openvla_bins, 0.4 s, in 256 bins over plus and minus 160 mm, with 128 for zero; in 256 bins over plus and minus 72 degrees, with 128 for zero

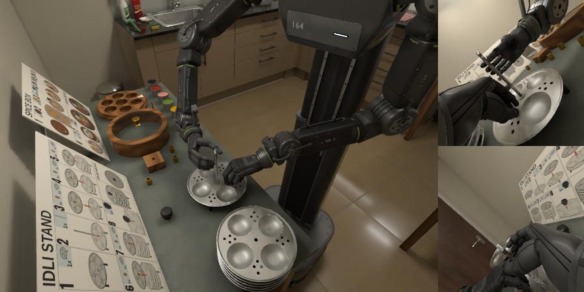R -12 29 703, 86 35 -38, -52 58 -63, 27, tips 13 19 104, 18 59 105, 3 59 105, -11 60 102, -23 62 92. L 36 108 760, -39 75 53, 88 15 44, 1, tips 12 -33 104, 20 -46 105, 5 -47 106, -8 -34 56, -18 -33 50. Base. Camera 632, -2 -75 -67

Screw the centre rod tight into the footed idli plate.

128 128 128 128 128 128 78 128 129 128 128 125 128 128 126 128 128 126 128 128 126 128 128 128 128 128 128 128 52 128 128 128 128 128 128 128 128 128 128 128 128 128 128 128 128 128 128
